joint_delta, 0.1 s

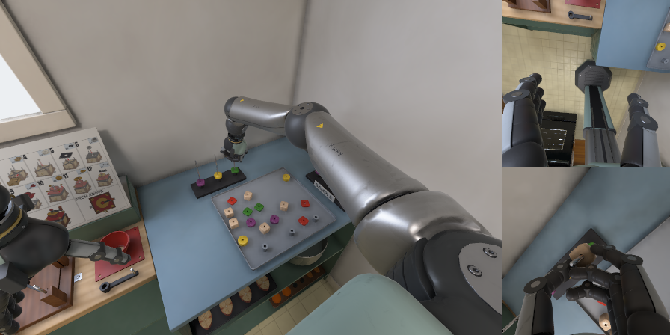R joints 89 25 -114 40 -55 5 -115, 785 -364 134, 35 -9 -93, -66 -73 -17, 0, tips 0 -26 146, 23 15 147, 0 -15 123, -23 -20 110. L joints 138 34 -112 130 -69 34 -85, 389 133 365, 0 0 -100, 0 -100 0, 126, tips 0 76 145, 23 -74 147, 0 -74 147, -23 -74 147. Torso joints 845. Base. Head -32 42. Camera 127 -45 728, 63 -39 -67, -53 -85 0

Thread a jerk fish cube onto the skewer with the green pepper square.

R464486495469532503497500t500502500i500497499m500500500r500500500 B500500500
